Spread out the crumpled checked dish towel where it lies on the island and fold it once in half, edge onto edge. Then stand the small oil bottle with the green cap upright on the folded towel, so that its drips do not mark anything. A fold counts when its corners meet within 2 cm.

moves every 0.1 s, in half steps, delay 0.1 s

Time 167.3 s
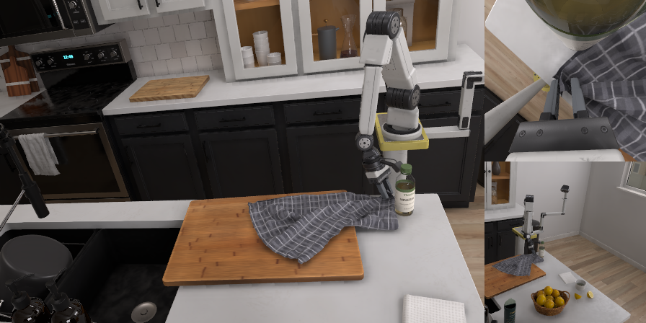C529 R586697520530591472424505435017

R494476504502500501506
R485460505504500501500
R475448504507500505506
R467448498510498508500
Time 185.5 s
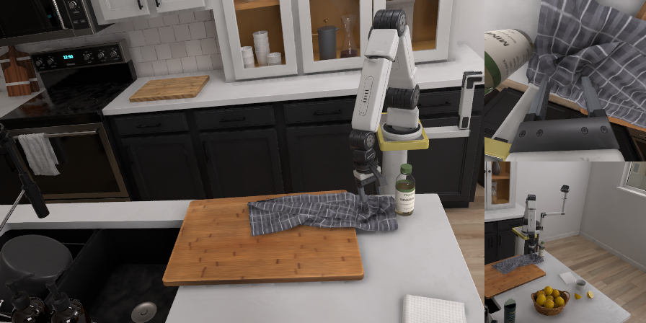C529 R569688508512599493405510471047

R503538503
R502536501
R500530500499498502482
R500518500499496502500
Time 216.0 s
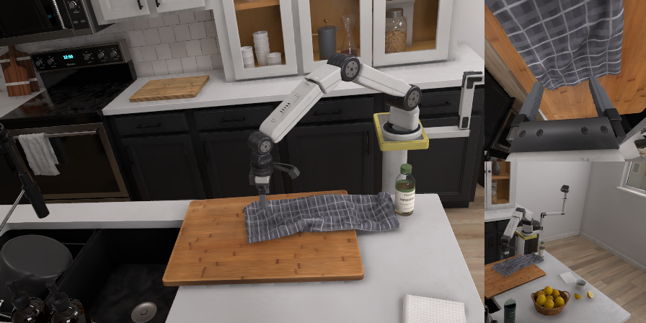C529 R493676510497600500481499402068

R605486509498512493500
R605496509500512496500
R605502509500512496500
R605504509500512496500
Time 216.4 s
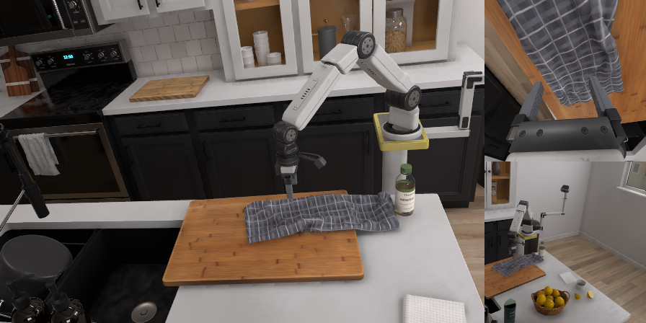C529 R512674512501600499473499404068

R605506509500512496500
R605506509500512496500
R603504509499512497500
R603504509499512497500
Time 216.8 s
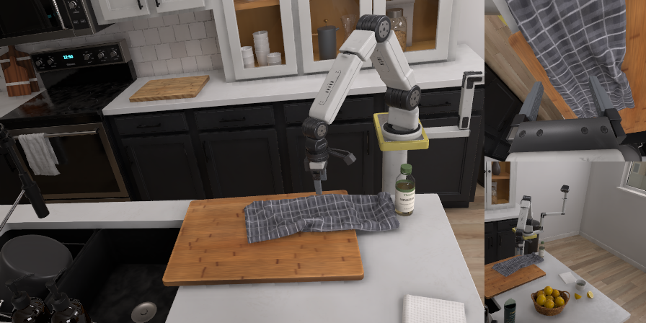C529 R538675514504600498463500407068

R605504509500512496500
R605506509500512496500
R603506511499510497500
R593504509497510497500
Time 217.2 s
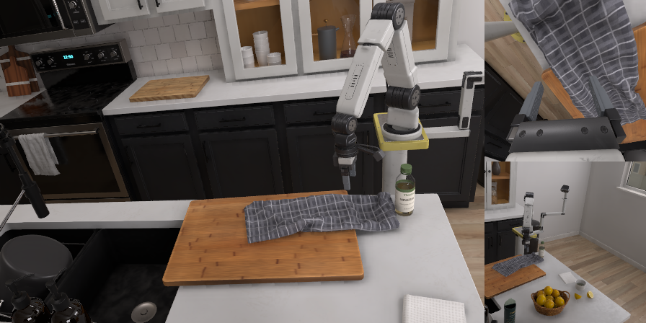C529 R558676516506600497456500410068

R578502508498508495500
R558502505499506497500
R537502503501504498500
R518502503
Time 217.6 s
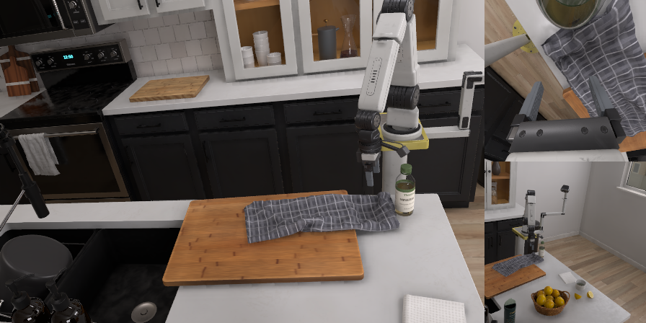C529 R576677517507600495450499413068

hold
hold
hold
R500484500500512500500
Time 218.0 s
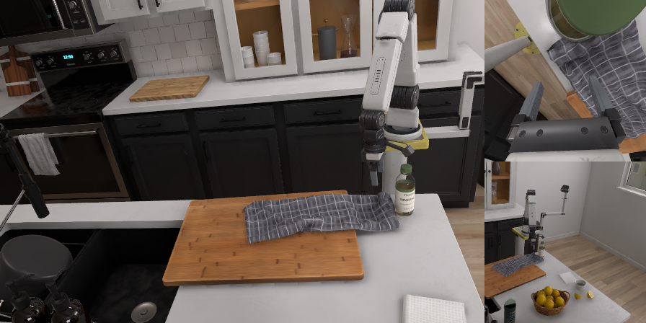C529 R577677517508600496450500413068

R498466499502524501495
R499444497504538501500
R499426497506552502495
R505418493507564503500
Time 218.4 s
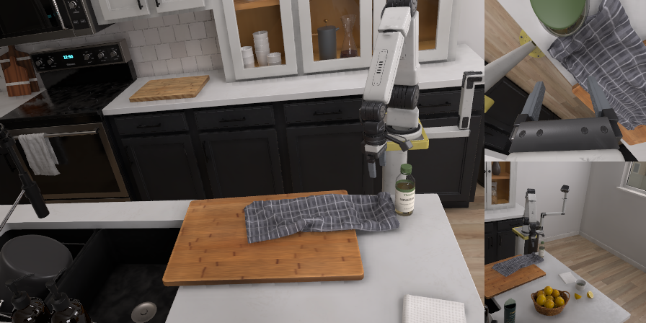C529 R577666517506600496429501430058

R513420488507570503500
R525438477506572502500
R538464467504570501500
R547482460504568501500
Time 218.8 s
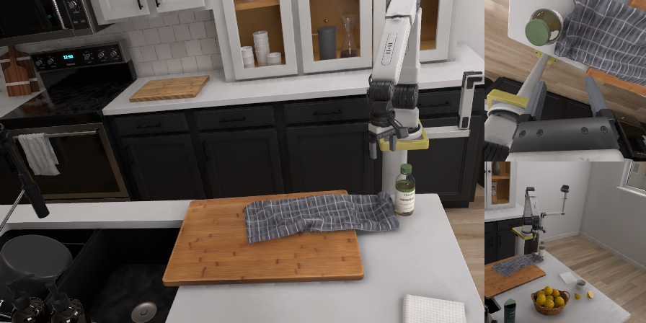C529 R581653514503600498405502468058

R555490456503568503500
R555496456501564503500
R543500465502550501500
R531500475500536500500
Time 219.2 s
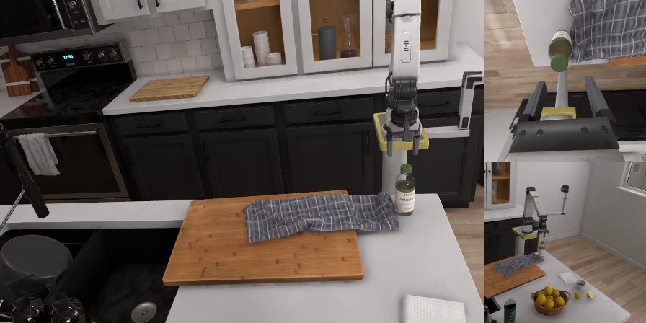C529 R592651505500600499401500514058

R516500487500518500500
hold
R500500500
hold
R500502500
R496514500
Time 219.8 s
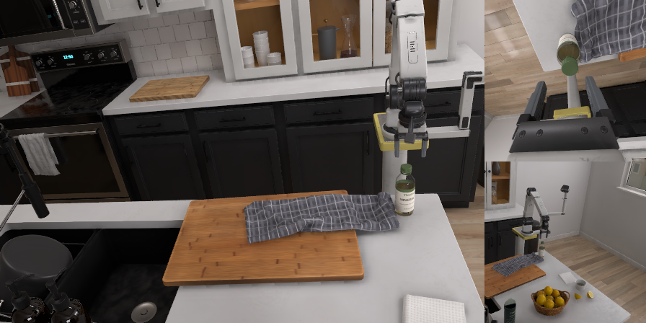C529 R595651502500600500403500526058

R494530500
R492544499
R491552501
R491546501
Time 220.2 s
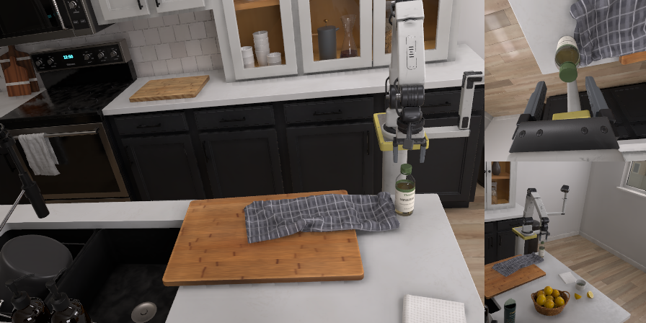C529 R593657502500600500403500526058

R494536500
R496520499
R498506499
hold
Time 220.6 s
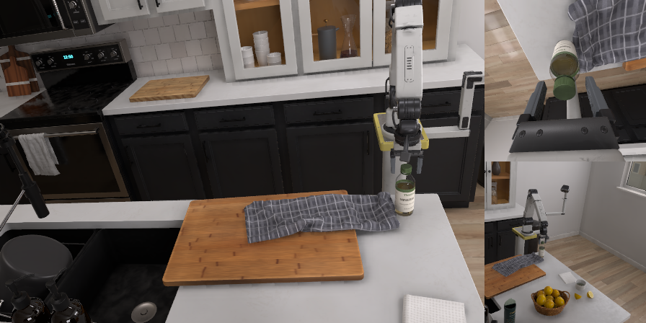C529 R592665502500600500403500526058

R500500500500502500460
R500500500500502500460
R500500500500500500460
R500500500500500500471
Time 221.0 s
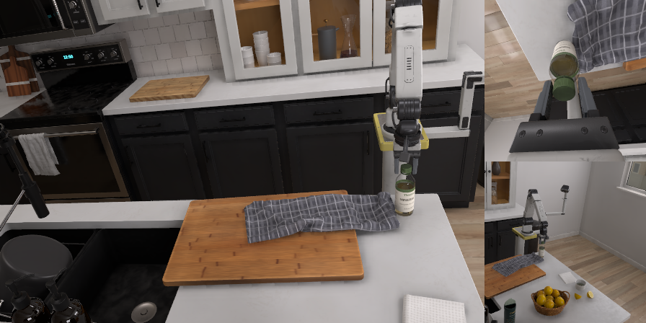C529 R592665502500600500404500527029

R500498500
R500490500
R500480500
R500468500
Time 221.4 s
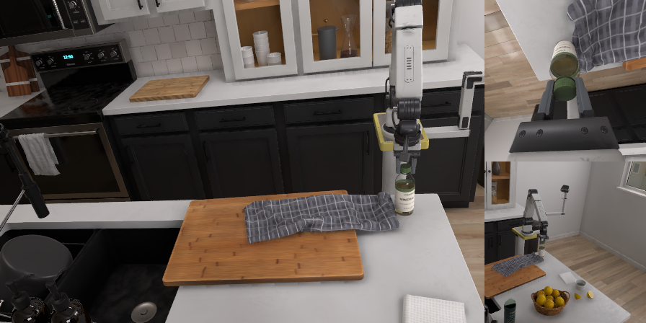C529 R592664502500600500404500527029

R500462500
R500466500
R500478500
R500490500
